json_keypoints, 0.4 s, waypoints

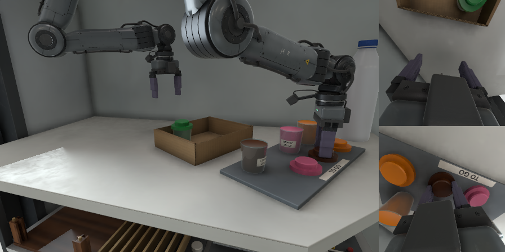R 477 -259 34, 0 0 -100, -78 -63 0, 48. L 249 223 162, 0 0 -100, -99 -13 0, 94. Base. Camera -125 -553 265, 50 82 -27, 85 -52 -3
{"right": {"points": [477.1, -259.2, 154.4, 503.8, -237.9, 34.4, 451.0, -280.8, 34.3]}, "left": {"points": [248.2, 223.1, 282.1, 192.0, 215.8, 161.9, 305.1, 230.2, 162.3]}, "base": [0.0, 0.0, 0.000]}

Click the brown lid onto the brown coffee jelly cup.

{"right": {"points": [477.1, -259.2, 173.5, 502.5, -238.8, 53.5, 452.4, -279.8, 53.4]}, "left": {"points": [248.2, 223.0, 282.1, 192.0, 215.7, 162.0, 305.1, 230.1, 162.3]}, "base": [0.0, -0.1, 0.000]}
